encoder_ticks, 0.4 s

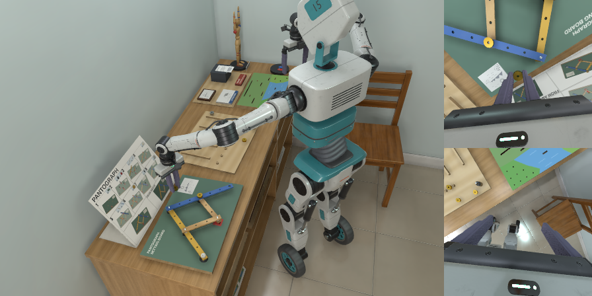R joints 109 37 -89 105 -72 98 -111, 417 -143 332, 0 0 -100, 0 -100 0, 128. L joints 58 103 -87 72 -74 66 160, 227 716 106, 0 0 -100, -23 97 0, 23. Torso joints 392. Base. Camera -918 1071 1344, 66 -36 -66, -53 -84 -8
3288,2473,1039,3243,1230,3166,787,128,2710,3217,1060,2871,1209,2799,3866,23,392,0,0,2048

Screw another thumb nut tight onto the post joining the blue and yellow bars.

3288,2473,1039,3243,1230,3166,787,128,2686,3151,1026,2630,1313,2811,3942,18,392,0,0,2048
